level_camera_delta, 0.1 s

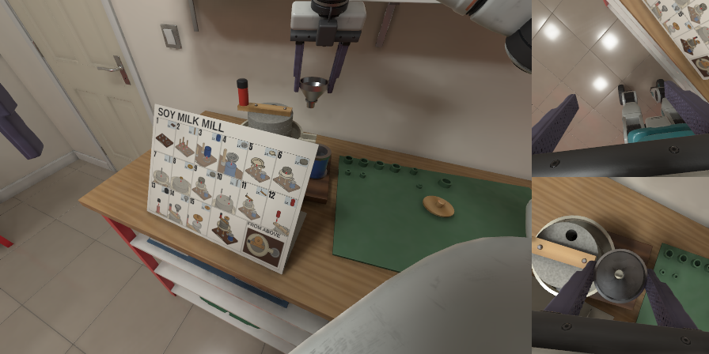R 118 190 535, 4 94 33, 99 0 -10, 71. L -300 119 143, 0 100 0, 87 0 50, 128. Base. Head -30 43. Camera 492, 0 68 73, 100 0 0

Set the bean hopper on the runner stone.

R458486529501489500490 L500500500500500500500 B500500500
